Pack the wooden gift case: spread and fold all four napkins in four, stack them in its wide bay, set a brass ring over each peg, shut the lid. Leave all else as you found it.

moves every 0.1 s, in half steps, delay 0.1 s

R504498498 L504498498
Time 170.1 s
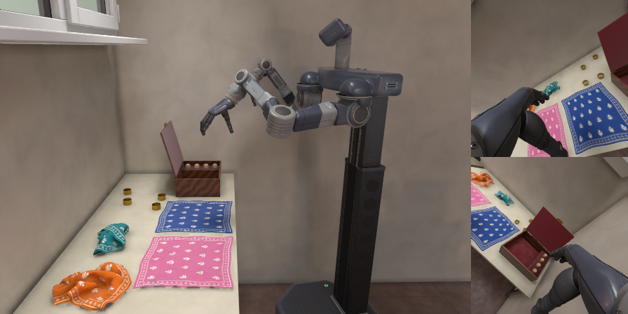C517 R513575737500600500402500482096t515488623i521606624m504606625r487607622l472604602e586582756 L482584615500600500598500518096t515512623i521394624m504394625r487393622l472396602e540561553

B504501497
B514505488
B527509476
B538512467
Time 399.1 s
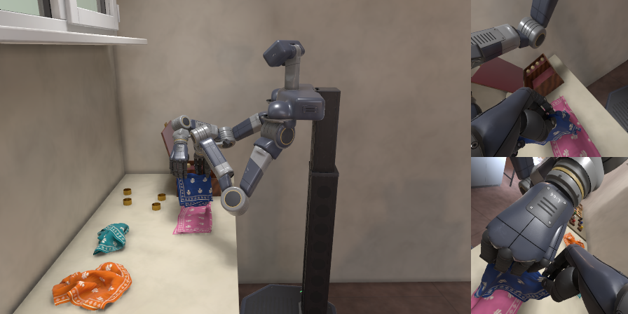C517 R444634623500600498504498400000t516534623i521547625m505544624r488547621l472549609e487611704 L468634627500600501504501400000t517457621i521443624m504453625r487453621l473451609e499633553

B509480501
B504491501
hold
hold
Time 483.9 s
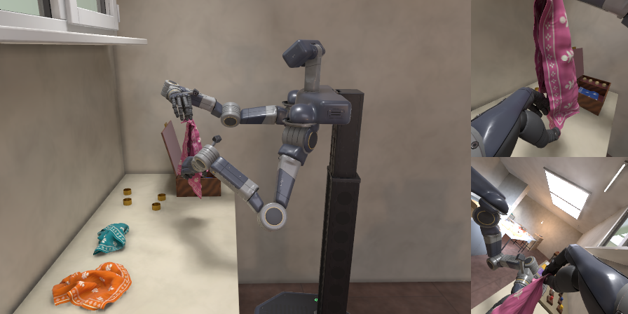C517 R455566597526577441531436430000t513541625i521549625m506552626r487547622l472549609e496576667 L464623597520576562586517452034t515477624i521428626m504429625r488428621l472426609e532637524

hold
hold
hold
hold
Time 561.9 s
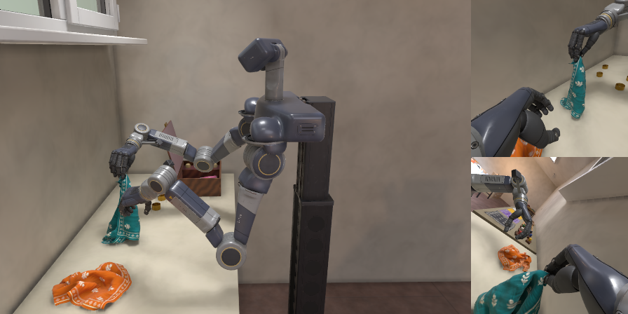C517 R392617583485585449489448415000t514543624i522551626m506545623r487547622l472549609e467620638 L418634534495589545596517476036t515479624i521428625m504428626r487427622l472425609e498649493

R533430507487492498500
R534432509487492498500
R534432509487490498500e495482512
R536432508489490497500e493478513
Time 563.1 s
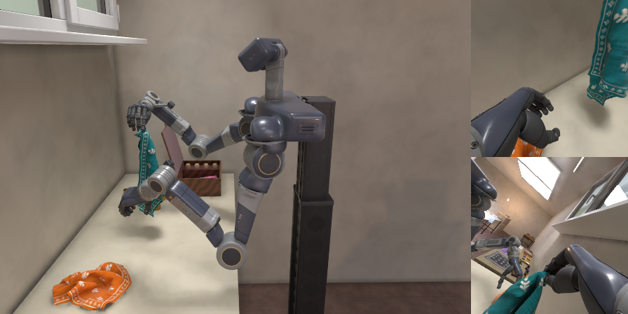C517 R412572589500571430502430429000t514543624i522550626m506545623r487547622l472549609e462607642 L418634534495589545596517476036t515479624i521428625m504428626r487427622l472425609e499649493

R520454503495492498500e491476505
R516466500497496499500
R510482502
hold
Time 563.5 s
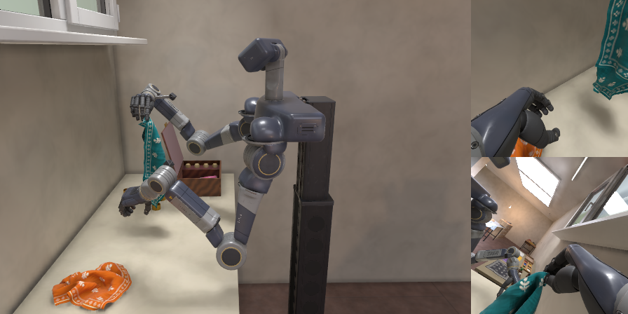C517 R416564589504570428504428430000t514543624i522550626m506545623r487547622l472549609e461603643 L418634534495589545596517476036t515479624i521428625m504428626r487427622l472425609e498649493

hold
R503500496500498500500
hold
R504498498
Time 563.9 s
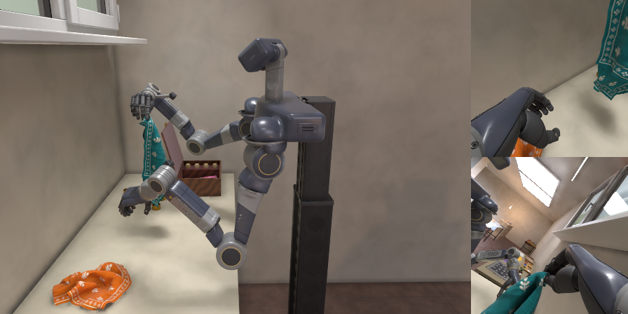C517 R416564589504570428504428430000t514543624i522550626m506545623r487547622l472549609e461603643 L418634534495589545596517476036t515479624i521428625m504428626r487427622l472425609e498649493

hold
hold
hold
hold
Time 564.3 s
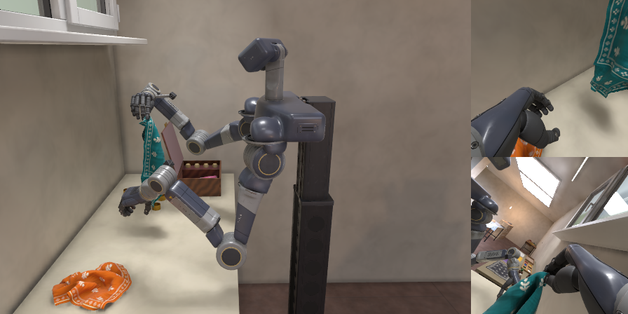C517 R416564589504570428504428430000t514543624i522550626m506545623r487547622l472549609e461603643 L418634534495589545596517476036t515479624i521428625m504428626r487427622l472425609e498649493

hold
hold
hold
hold
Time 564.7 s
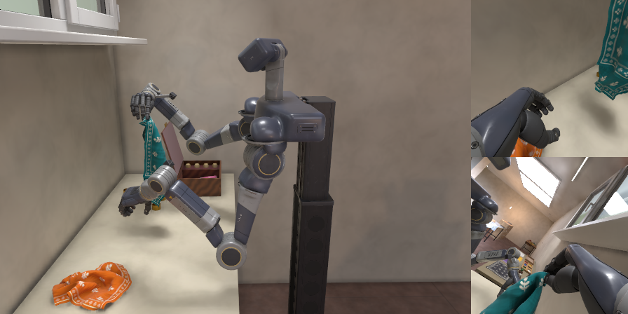C517 R416564589504570428504428430000t514543624i522550626m506545623r487547622l472549609e461603643 L418634534495589545596517476036t515479624i521428625m504428626r487427622l472425609e498649493

hold
hold
hold
L498496501502504499500t500501500i500499500m500499500r500499500l500499500
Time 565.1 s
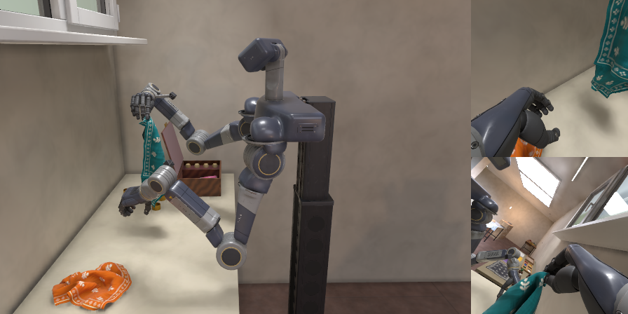C517 R416564589504570428504428430000t514543624i522550626m506545623r487547622l472549609e461603643 L418634534495589545596517476036t515479624i521428625m504428626r487427622l472425609e498649493

L494492501505508497500
L488488504508512494500
L486484508510516493500
L482480512512520489500
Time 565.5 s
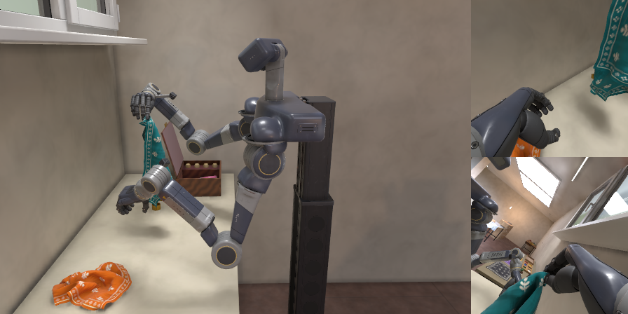C517 R416564589504570428504428430000t514543624i522550626m506545623r487547622l472549609e461603643 L415632536503587549594515469037t515479624i521427625m504427626r487427622l472424609e492646492

L480478518513524486500e444470485
L478476523513524486500
L479476525512522484500
L479476529511522483500
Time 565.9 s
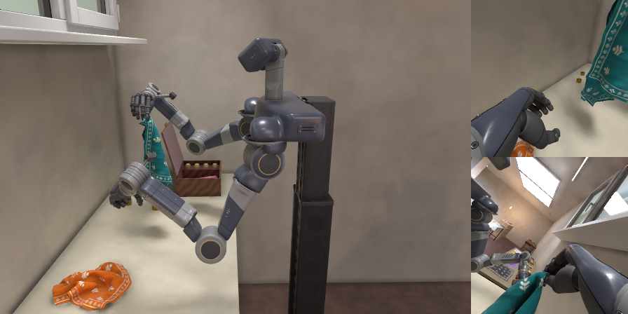C517 R416564589504570428504428430000t514543624i522550626m506545623r487547622l472549609e461603643 L411627541521580555588508454037t515479624i521427625m504427626r487427622l472424609e480639489

L479476532511522483500
L479474536512520480500
L478474539511518478500
L478474544509518479500
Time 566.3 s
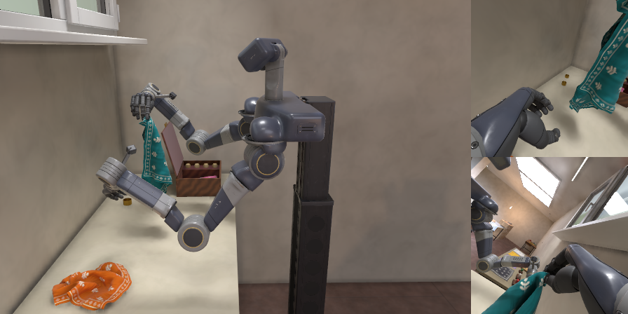C517 R416564589504570428504428430000t514543624i522550626m506545623r487547622l472549609e461603643 L406621549542571557580500441037t515479624i521427625m504427626r487427622l472424609e468630492

L478476548507518478500
L479476554506516477500
L479476559506514477500
L484478559504512478500
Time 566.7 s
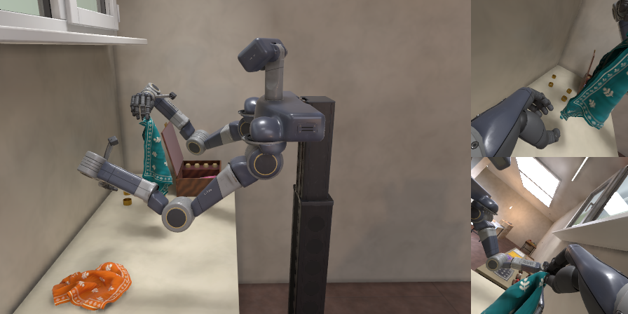C517 R416564589504570428504428430000t514543624i522550626m506545623r487547622l472549609e461603643 L402616561561559553571489430037t515479624i521427625m504427626r487427622l472424609e457616499

L485480553502510478500
L489486540502506483500
L495490528502502490500
L499494512500500496500
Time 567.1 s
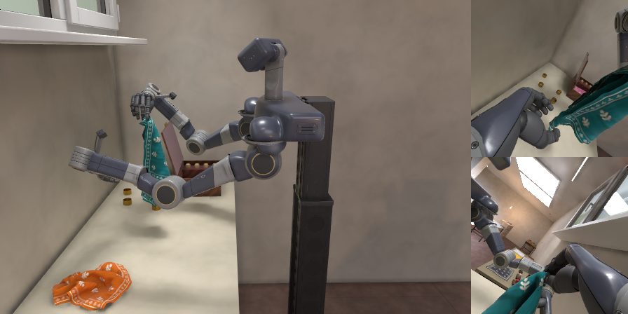C517 R416564589504570428504428430000t514543624i522550626m506544623r487547622l472549609e461603643 L399612571571549550565481426037t515479624i521427625m504427626r487427622l472424609e452604506

L503498501
hold
hold
hold
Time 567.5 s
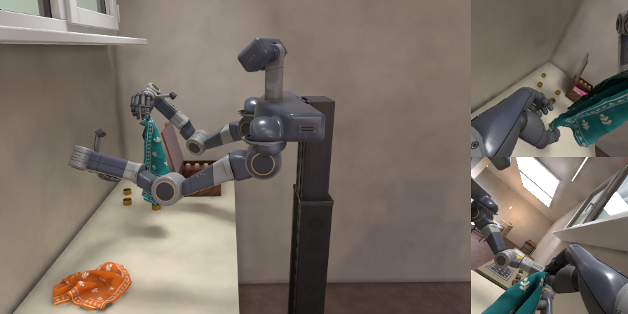C517 R416564589504570428504428430000t514543624i522550626m506544623r487547622l472549609e461603643 L399612571571549550565481426037t515479624i521427625m504427626r487427622l472424609e452604506

hold
hold
L503498496
hold
hold
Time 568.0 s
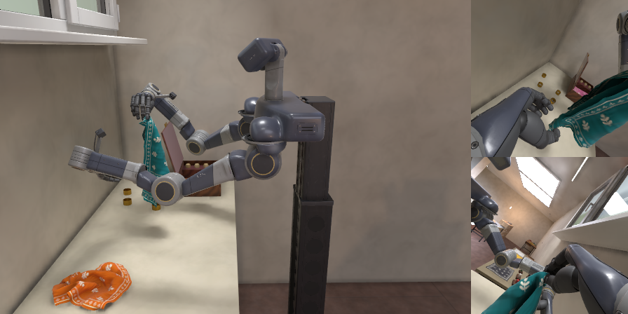C517 R416564589504570428504428430000t514543624i522550626m506544623r487547622l472549609e461603643 L399612571571549550565481426037t515479624i521427625m504427626r487427622l472424609e452604506

hold
hold
L506500503502502499500
L511502508504504500500
L516504512505504502500
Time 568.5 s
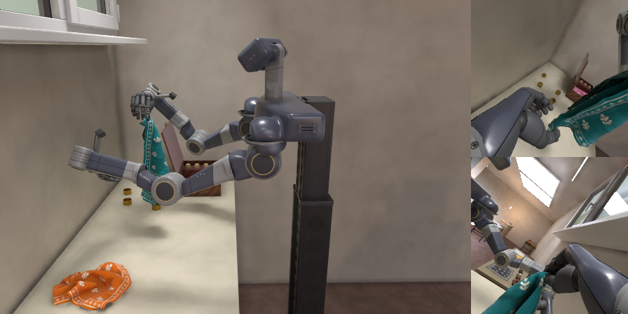C517 R416564589504570428504428430000t514543624i522550626m506545623r487547622l472549609e461603643 L399612571572548550564482425037t515479624i521427625m504427626r487427622l472424609e452604507

L520508516507506501500
L525508521509508500500
L526510523509508500500
L528510523509506500500
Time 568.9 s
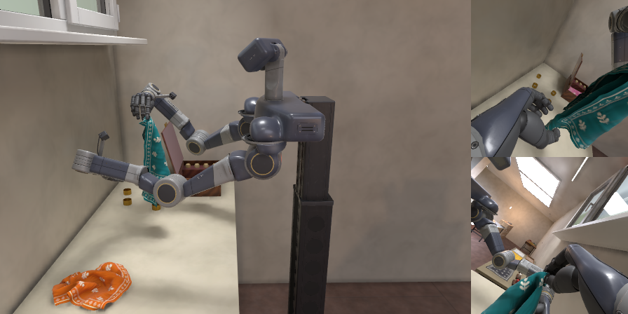C517 R416564589504570428504428430000t514543624i522550626m506544623r487547622l472549609e461603643 L403614576574546549560486422037t515479624i521427625m504427626r487427622l472424609e453607509

L529510521509506500500
L529512521509508500500
L531510520506508499500
L529510516506506499500
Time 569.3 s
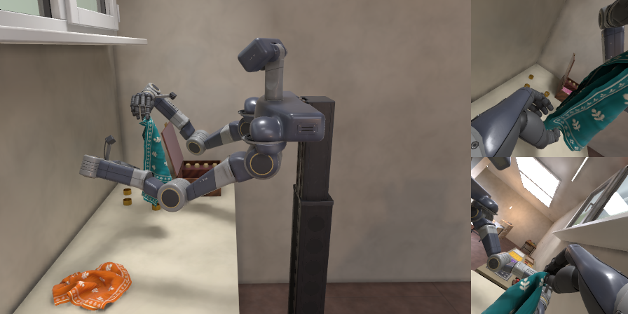C517 R416564589504570428504428430000t514543624i522550626m506544623r487547622l472549609e461603643 L410617581577542547555491417037t515479624i521427625m504427626r487427622l472424609e456612512

L524508512
L521506509504502500500
L514504506502502499500
hold
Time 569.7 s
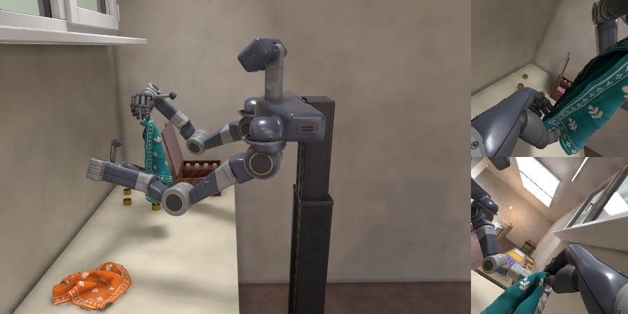C517 R416564589504570428504428430000t514543624i522550626m506544623r487547622l472549609e461603643 L414619584578541547554493416037t515479624i521427625m504427626r487427622l472424609e458615513

L504498498
hold
hold
hold
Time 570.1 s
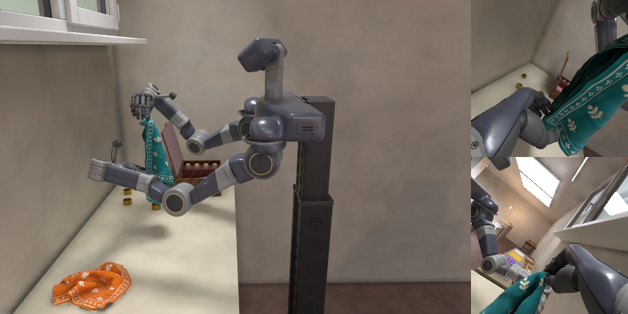C517 R416564589504570428504428430000t514543624i522550626m506544623r487547622l472549609e461603643 L414619584579541546553493416037t515479624i521427625m504427626r487427622l472424609e458615513

hold
hold
hold
hold
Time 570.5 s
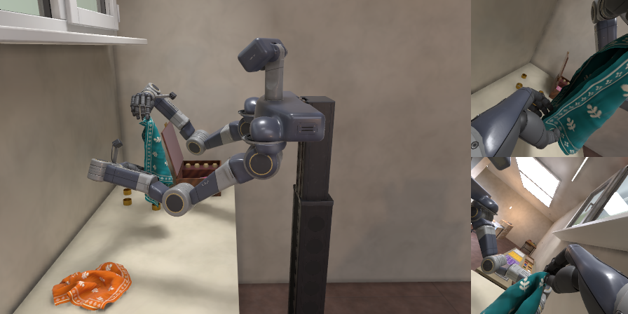C517 R416564589504570428504428430000t514543624i522550626m506544623r487547622l472549609e461603643 L414619584579541546553493416037t515479624i521427625m504427626r487427622l472424609e458615513

hold
hold
hold
hold
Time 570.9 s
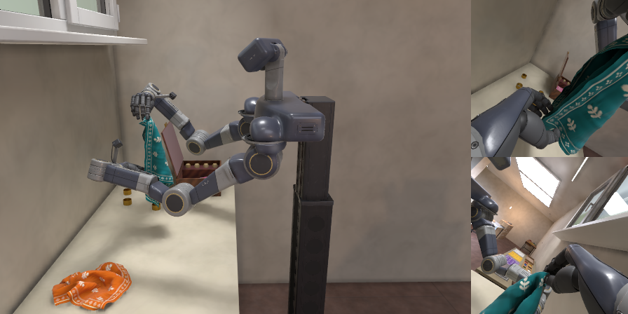C517 R416564589504570428504428430000t514543624i522550626m506544623r487547622l472549609e461603643 L414619584579541546553493416037t515479624i521427625m504427626r487427622l472424609e458615513

hold
hold
hold
hold
hold
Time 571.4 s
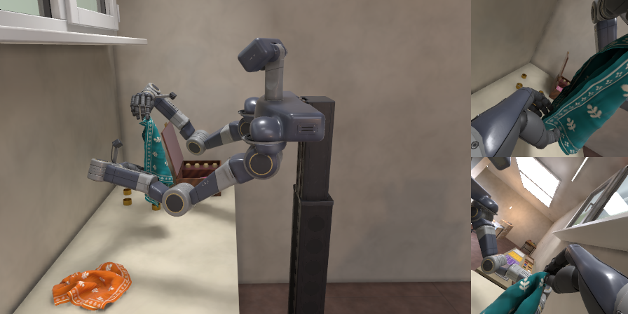C517 R416564589504570428504428430000t514543624i522550626m506544623r487547622l472549609e461603643 L414619584579541546553493416037t515479624i521427625m504427626r487427622l472424609e458615513

hold
L505498497t500498500i500502500m500502500r500502500l500501500
Lt500495500i500505500m500506500r500506500l500504500
L507498496i500505500
Lt500495500i500505500m500506500r500506500l500504500
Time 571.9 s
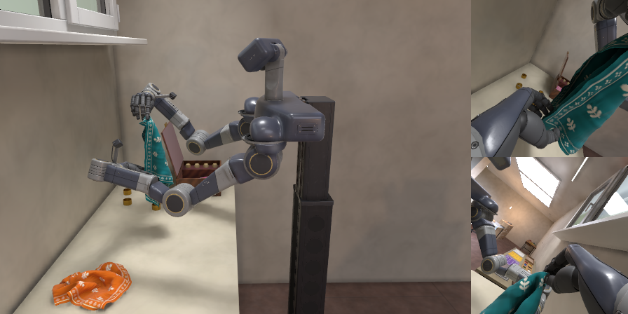C517 R416564589504570428504428430000t514543624i522550626m506544623r487547622l472549609e461603643 L414619584579541546554493416031t515476624i521430625m504430626r487430622l472426609e458616513

Lt500496500i500505500m500506500r500506500l500505500
Lt500496500i500505500m500506500r500506500l500505500
Lt500496500i500505500m500506500r500506500l500505500
Lt500496500i500505500m500506500r500506500l500506500
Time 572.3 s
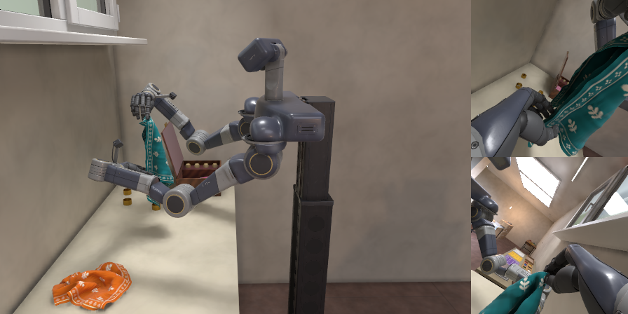C517 R416564589504570428504428430000t514543624i522550626m506544623r487547622l472549609e461603643 L414618584579541546554493416020t515472624i521436626m504438626r487437622l472432609e459616513

Lt500496500i500505500m500506500r500506500l500506500
Lt500495500i500506500m500506500r500506500l500506500
Lt500495500i500506500m500506500r500506500l500506500
Lt500495500i500506500m500506499r500506500l500506500
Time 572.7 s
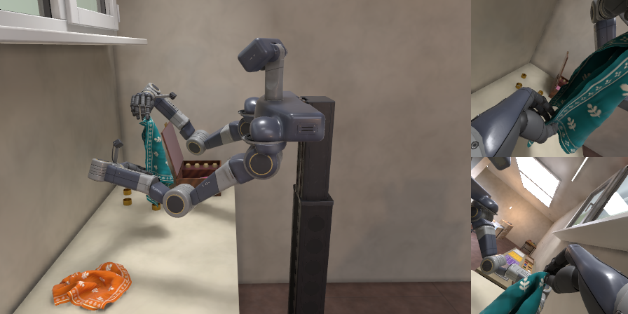C517 R416564589504570428504428430000t514543624i522550626m506544623r487547622l472549609e461603643 L414618584579541546553493416008t515467624i521442626m504445626r487444622l472439609e459616513

Lt500495500i500506500m500506499r500506499l501506500
Lt500495500i500506500m500506500r500506499l501506500
Lt500494500i500507499l500506500
Lt500493499l500506500
